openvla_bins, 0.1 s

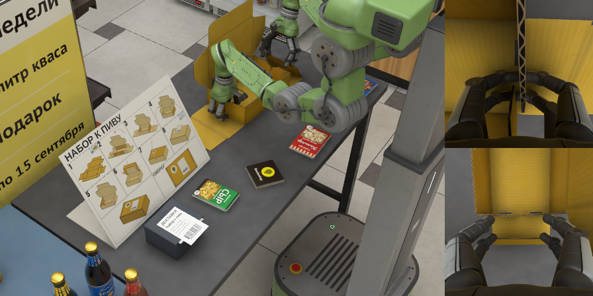R 192 -316 2055, -22 86 46, -76 -44 47, 80, tips 19 -48 146, 18 48 147, -18 46 145, -18 -50 146. L 5 -110 1973, -1 70 71, -65 54 -54, 0, tips 19 10 127, 18 -3 127, -18 -14 128, -18 0 127. Base. Camera 1298, 0 -71 -70

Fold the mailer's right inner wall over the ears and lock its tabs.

125 131 126 128 128 128 163 128 128 128 128 128 128 128 129 128 128 129 128 128 128 128 128 128 128 0 128 128 128 128 128 128 128 128 128 128 128 128 128 128 128
